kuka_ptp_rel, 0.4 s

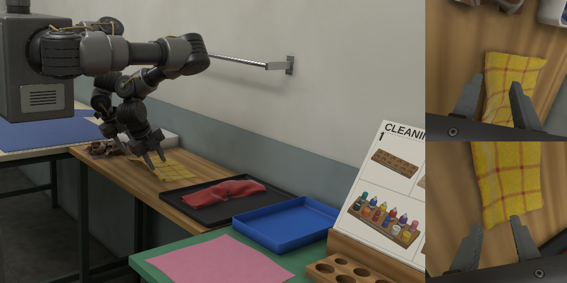R joints 92 5 -127 127 -73 -46 -53, 444 -116 68, 49 4 -87, 87 -7 49, 36. L joints 94 2 -128 124 -70 -42 119, 452 98 71, 49 -2 -87, 87 -6 49, 36. Torso joints 745. Base. Camera -415 -1451 598, 61 74 -27, 78 -62 5

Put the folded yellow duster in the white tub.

R: PTP_REL {A1 2.24, A2 -1.84, A3 0.35, A4 -0.69, A5 0.37, A6 4.26, A7 14.47}
R: GRIP(44.7)
L: PTP_REL {A1 2.31, A2 4.23, A3 3.78, A4 -7.07, A5 7.34, A6 11.51, A7 -28.86}
L: GRIP(44.7)
SET_torso({t1 -2.2})
